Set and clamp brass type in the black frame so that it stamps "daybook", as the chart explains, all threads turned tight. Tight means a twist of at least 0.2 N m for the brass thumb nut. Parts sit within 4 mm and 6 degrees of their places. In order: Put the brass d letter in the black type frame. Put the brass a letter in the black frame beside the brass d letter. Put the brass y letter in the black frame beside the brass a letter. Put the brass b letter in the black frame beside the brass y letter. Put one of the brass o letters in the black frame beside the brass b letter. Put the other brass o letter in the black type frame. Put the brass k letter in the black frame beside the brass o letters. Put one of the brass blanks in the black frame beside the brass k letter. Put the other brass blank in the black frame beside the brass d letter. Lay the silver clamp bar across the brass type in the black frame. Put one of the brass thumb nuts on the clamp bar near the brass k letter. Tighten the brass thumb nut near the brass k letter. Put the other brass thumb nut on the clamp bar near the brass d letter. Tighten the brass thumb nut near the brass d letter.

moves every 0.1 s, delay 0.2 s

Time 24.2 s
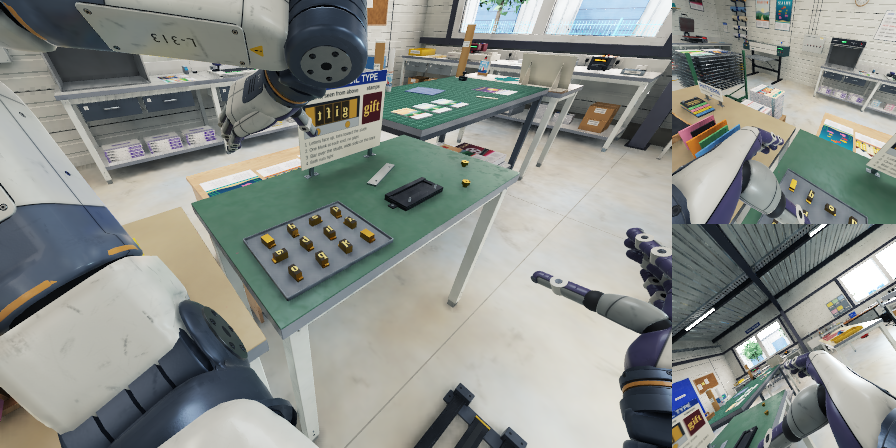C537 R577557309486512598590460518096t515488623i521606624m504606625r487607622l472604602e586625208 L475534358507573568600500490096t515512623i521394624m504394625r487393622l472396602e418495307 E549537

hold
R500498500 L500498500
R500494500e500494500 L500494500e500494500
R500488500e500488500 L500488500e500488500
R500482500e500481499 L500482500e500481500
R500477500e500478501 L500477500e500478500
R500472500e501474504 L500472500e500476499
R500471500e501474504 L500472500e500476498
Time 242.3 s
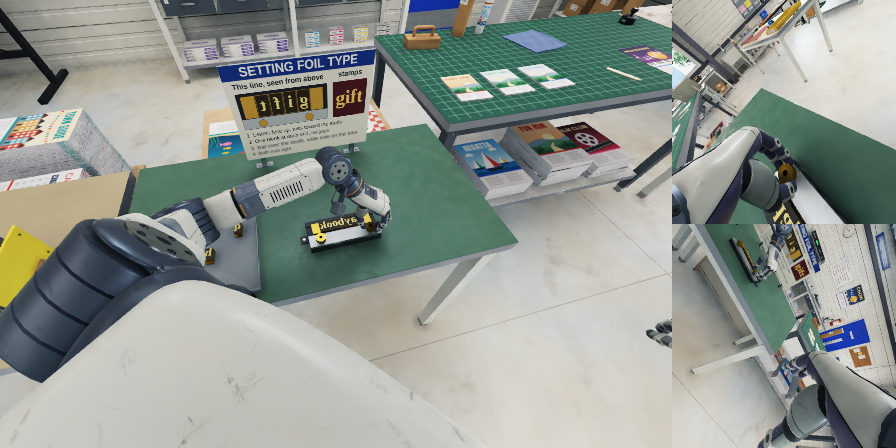C554 R630610264534591526459490591096t515488623i521606624m504606625r487607622l472604602e603598159 L523649358500600500407499536018t514471624i524438626m505438625r490457556l478458551e431604329 E537554

L500500502500560500500
L500500502500559500500
L501500502500557500500
L501498502500546501500e538480515
L501496502500531501500e523478514
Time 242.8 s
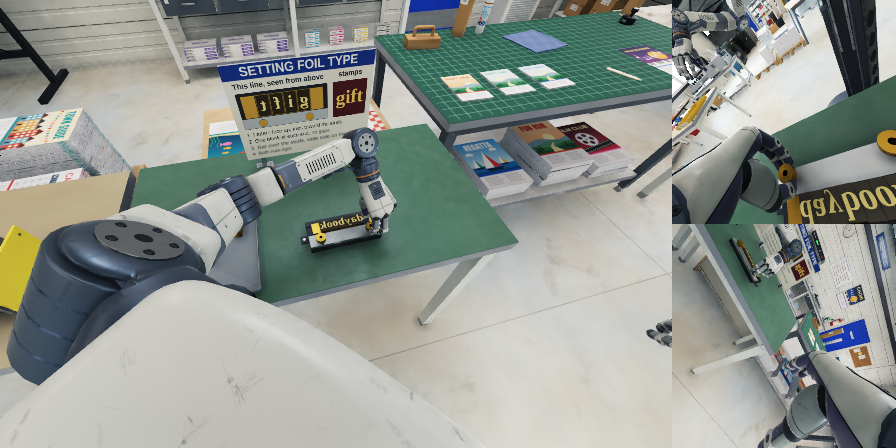C554 R630610264534591525459490591096t515488623i521606624m504606625r487607622l472604602e604598159 L523649358501600500477500597018t514471624i524438626m505438625r490457556l478458551e454599339 E537554

L501496502500516501500e511484510
Le505491505
hold
hold
hold
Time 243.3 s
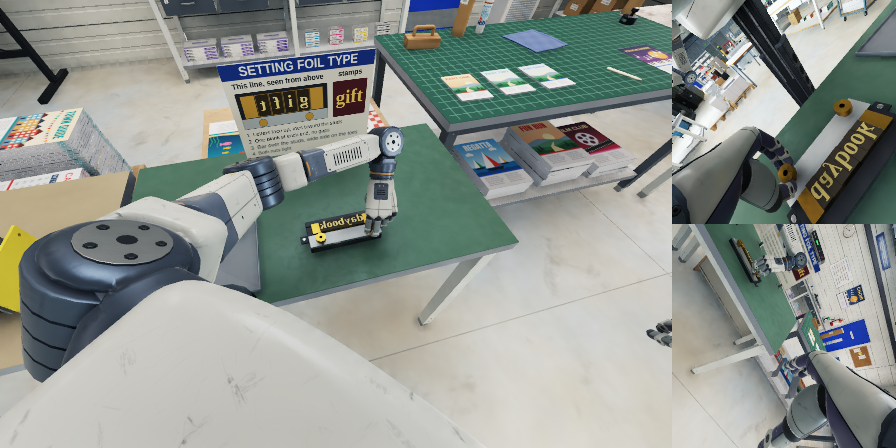C554 R630610264534591526459490591096t515488623i521606624m504606625r487607622l472604602e604598159 L523649358500600499505501600018t514471624i524438626m505438626r490457556l478458551e460593342 E537554

L501498502501499500500t500490498i499507498m500506498
L501498501501496500500t500499500i500501500m500501500
L501499501500490500500t500502500i500498500m500498500
L501500501500481500500t500504500i500496500m500496500
L500501501500466500500t500504499i499496499m500496499
L499501500500452500500t500503500
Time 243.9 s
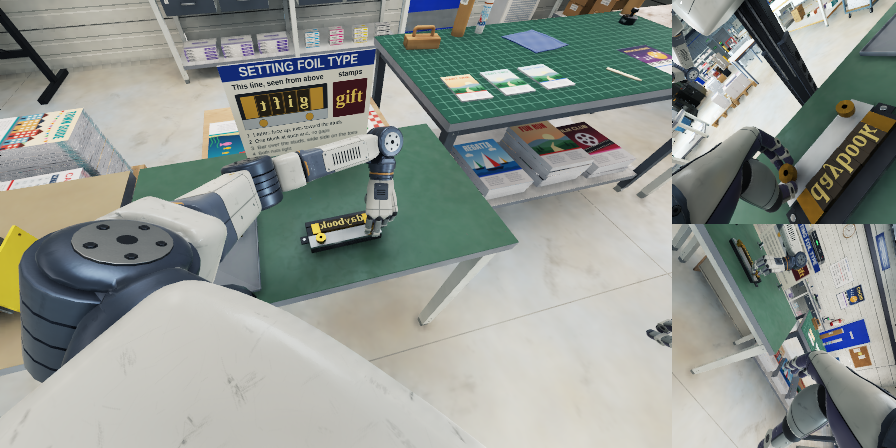C554 R630610264534591526459490591096t515488623i521606624m504606625r487607622l472604602e604598159 L523649358500600500497500600022t514473624i524436626m505435626r490457556l478458551e457594342 E537554

L498500500500444500500t500501500
L498499500500442499500i500497500m500498500r500500501l500500501
L499500499500442499500r500501502
L500500499500441500500i500499500r500502504l500500503
L500500499500442500500t501499500r500501504l501502504
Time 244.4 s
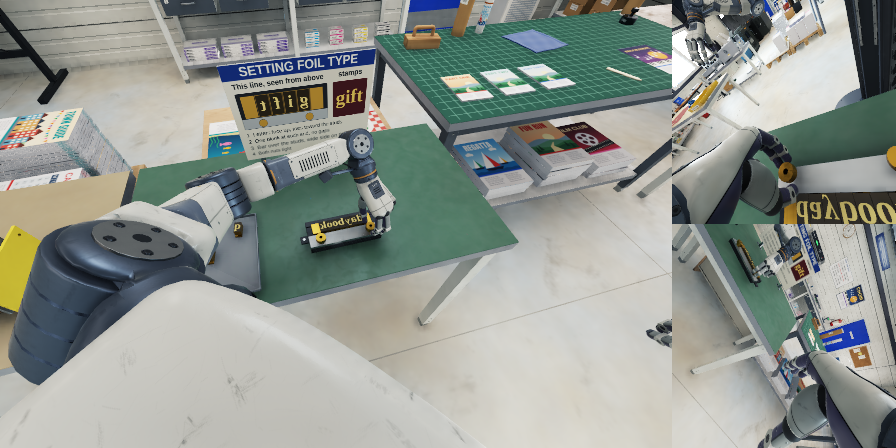C554 R630610264534591526459490591096t515488623i521606624m504606625r487607622l472604602e604598159 L523649358500600500419500558030t514476624i523431625m505431625r490458557l478458552e435599335 E537554

L501499498501444499500m501500500r500501503l500501503e471515473
L500500498501445499500r500500502l501503504e484529466
L500500498501444499500i501500500r500500502l501501504
L500500500501443500500r500500502l501501503e508535466
L501500500501442500500r500500502
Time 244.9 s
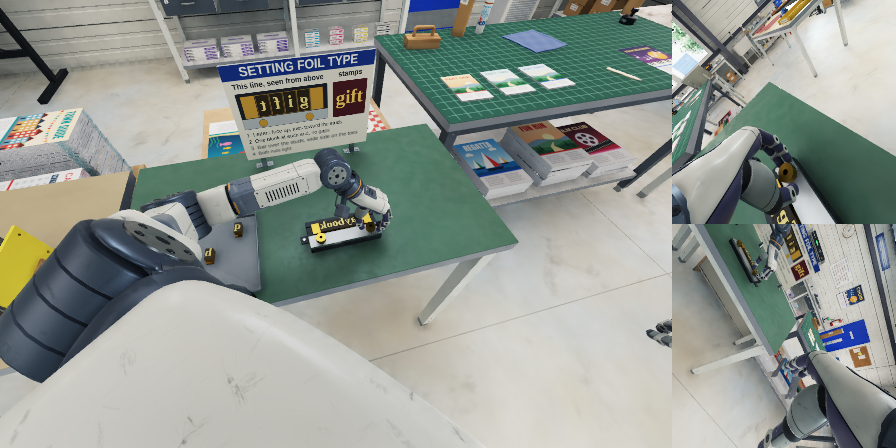C554 R630610264534591526459490591096t515488623i521606624m504606625r487607622l472604602e604598159 L522649358500600499402500478029t515475624i523431625m506431625r490459562l478461556e423607322 E537554

L501500500500441500500r500500502l500500501
L501500500500441501500r500500502l500500501
L502500500500441501500
L502500500501442501500r500501501
L501500499501452501500r500501501
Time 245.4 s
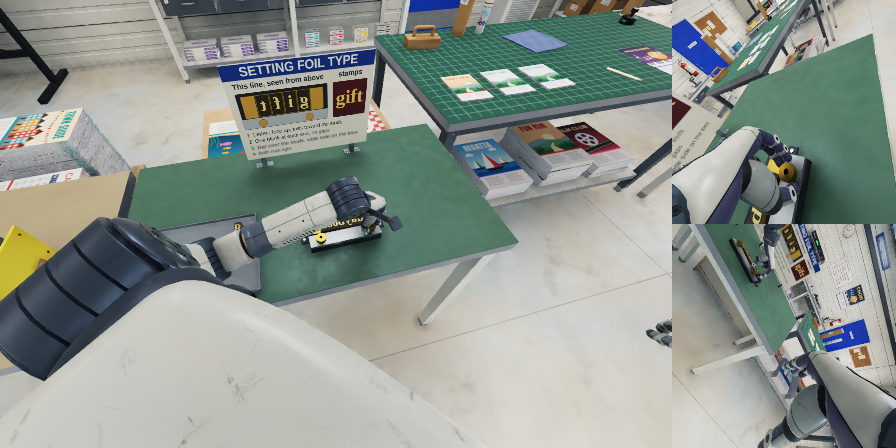C554 R630610264534591526459490591096t515488623i521606624m504606625r487607622l472604602e604598159 L523649358501600499471499404029t515475624i524431625m506431625r490459565l479461559e440624307 E537554

L501500499501465502500
L500500499500481502500
hold
hold
hold
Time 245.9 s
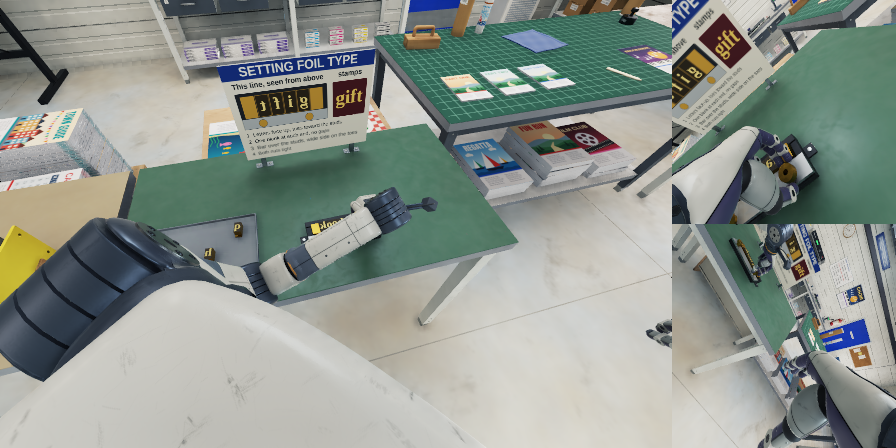C554 R630610264534591526459490591096t515488623i521606624m504606625r487607622l472604602e603598159 L523649358500600500522500402029t515475624i524431625m506431625r490460566l479461559e456629302 E537554

hold
Lt500496500i500505500m500505500
hold
Lm500505500
Lt500497501i499500500m500501500
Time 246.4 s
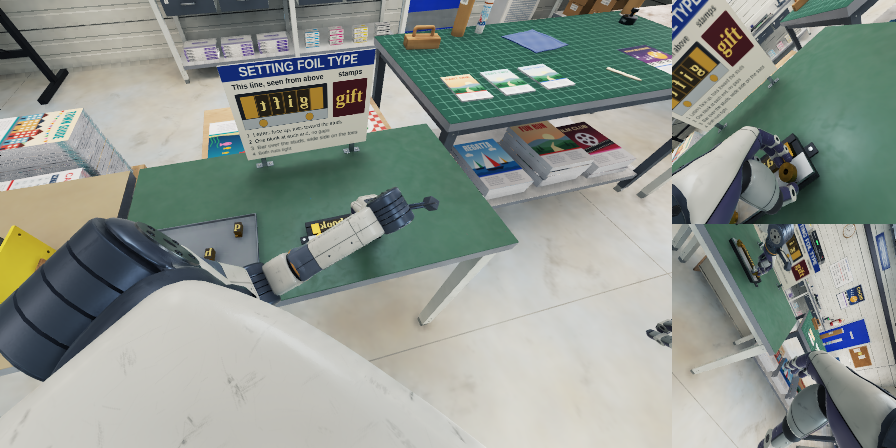C554 R630610264534591526459490591096t515488623i521606624m504606625r487607622l472604602e603598159 L523649358500600500522500402024t515473624i524434625m506434626r490460566l479461559e456629302 E537554

Lt500498500i499502500m500502499
Lt501490497i499506498m500506497r500499498l500500498
Lt501483494i499510497m499510496r500500497
Lt501481493i499511496m499511495l501500497
L500500500500503500500t501481494i498511497m499511496r500500497
L500500499500510500500r500500497l501499497
L499500499500522500500e473495509
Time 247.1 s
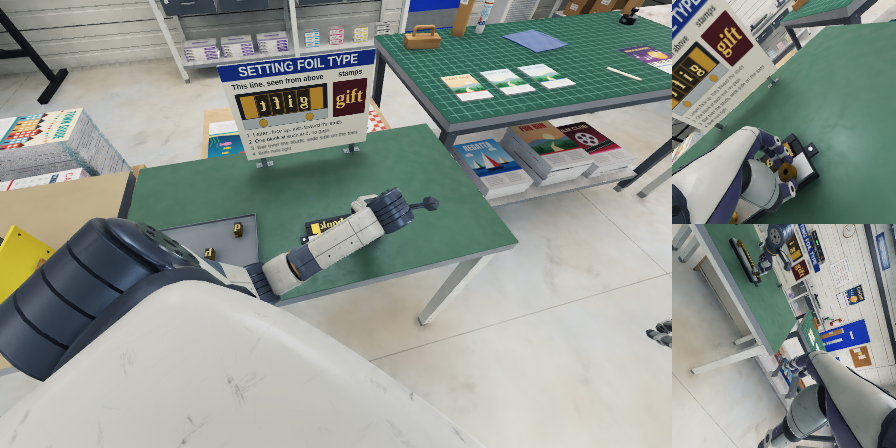C554 R630610264534591526459490591096t515488623i521606624m504606625r487607622l472604602e603598159 L523649358500600500519500402019t516470624i524436625m506436625r490460562l479461556e456629302 E537554

L499501500500538500500r500500497l500500498
L499501500500552500500l500500498
L499500500500557499500r500499497l500500498
L499501500499559499500
L499501500499559499500
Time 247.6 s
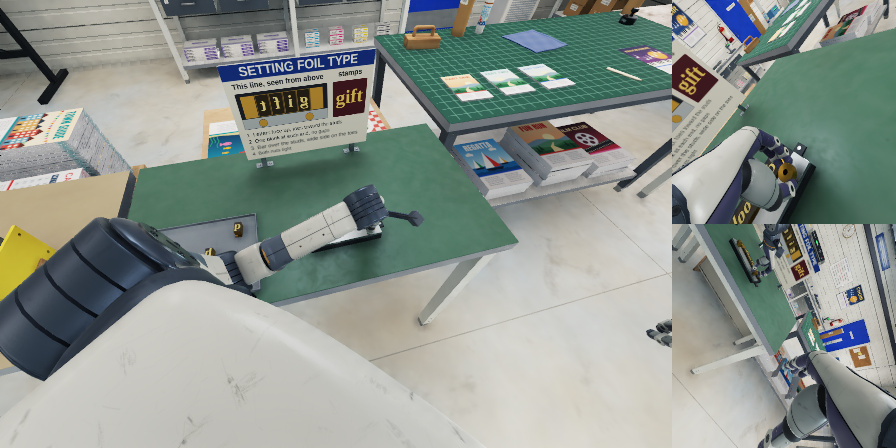C554 R630610264534591526459490591096t515488623i521606624m504606625r487607622l472604602e604598159 L523649358500600501450500414019t515470624i523436625m505436625r491459558l479460553e437623309 E537554

L499501500499559499500t500481494r499499499l500499499
L499501500500557499500
L499501501500556499500
L499501501499555499500i499510497r500499499l500499499
L499501502499557500500
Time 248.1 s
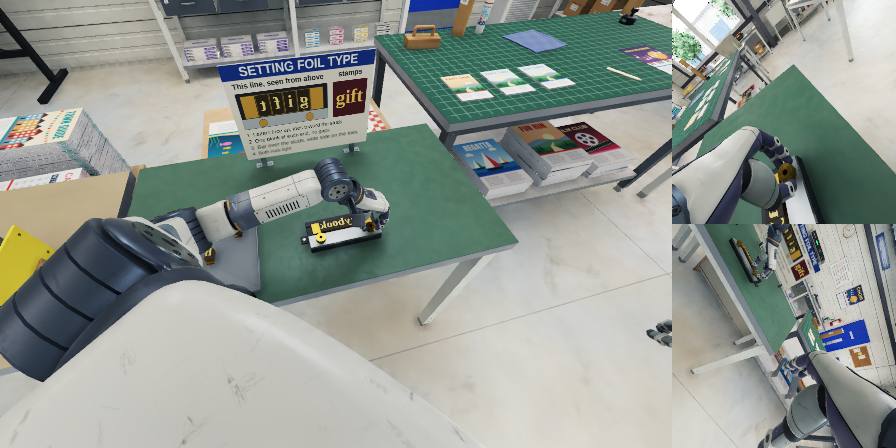C554 R630610264534591526459490591096t515488623i521606624m504606625r487607622l472604602e604598159 L523649358500600501402500482019t514470624i523436625m505436625r490458557l478459552e423605325 E537554

L500501502499558500500
L500501501500559500500
L501500501499559499500
L501500501499559500500
L501500501499559500500
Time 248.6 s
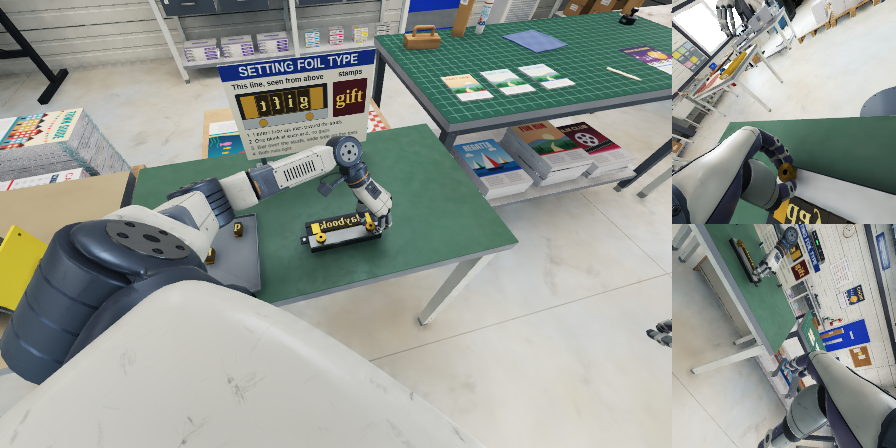C554 R630610264534591525459490591096t515488623i521606624m504606625r487607622l472604602e604598159 L522649358500600501429500570019t514470624i524437625m505436625r490458556l478458551e439600336 E537554

L501500501500556500500
L502500500500545501500
L502500500500530501500e526486509
L501500500500516501500
hold
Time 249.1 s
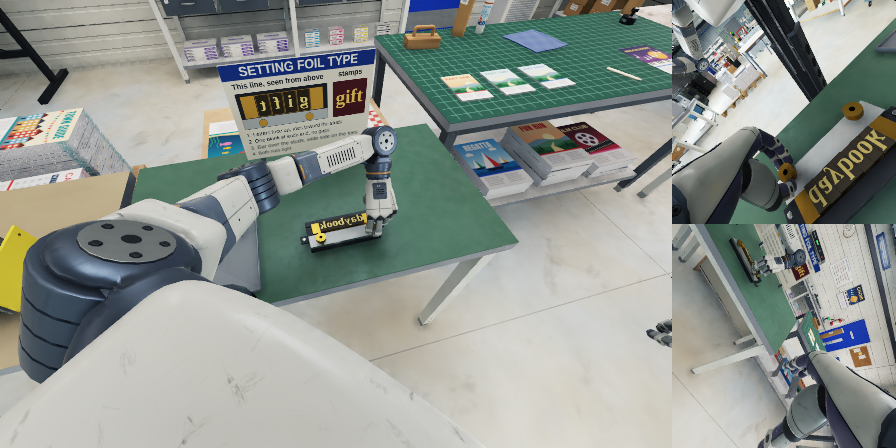C554 R630610264534591525459490591096t515488623i521606624m504606625r487607622l472604602e604598159 L523649358500600500500500600019t515470624i524437625m506436625r490458556l478458551e459595342 E537554

hold
Lt501481494m500509497r500499500
L501500500500498500500t501491498i499505499m500504499
L501500500500496500500t500501500i500499500m500499500r500501500
L501500500500490500500t500502500i500498500m500498500r500501500
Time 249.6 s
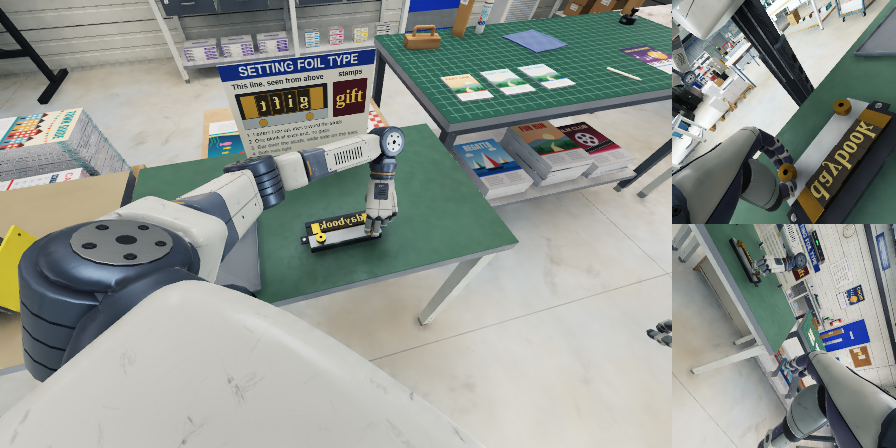C554 R630610264534591526459490591096t515488623i521606624m504606625r487607622l472604602e604598159 L523649358500600500505500600019t515470624i524436625m506436625r490457556l478458551e460593342 E537554

L500500500500481500500t500504500i500496500m500496500
L500501500500466500500
L498501500500452500500m500498500
L498500500500444500500i500499500r500502502l500501501e447507488
L498499500500442500500r500501506l501502505
